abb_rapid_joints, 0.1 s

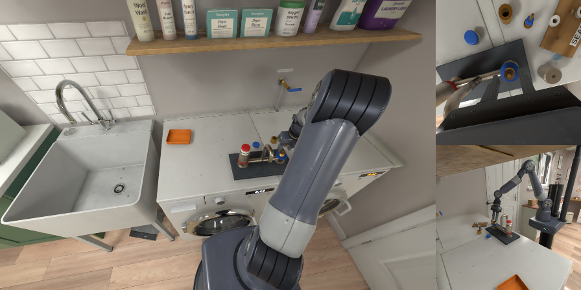R joints 36 38 88 9 45 -39, 475 -266 119, 20 -1 -98, -4 -100 0, 42. Torso joints 548. Camera 18 139 722, 66 -11 -75, -17 -99 0
MoveAbsJ [35.5,37.9,87.9,9.0,44.9,-39.0], vmax, fine, tool0;
g_MoveTo 41.5;
Set_torso [548.4];

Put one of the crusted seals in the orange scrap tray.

MoveAbsJ [35.6,38.3,88.0,9.1,44.4,-39.1], vmax, fine, tool0;
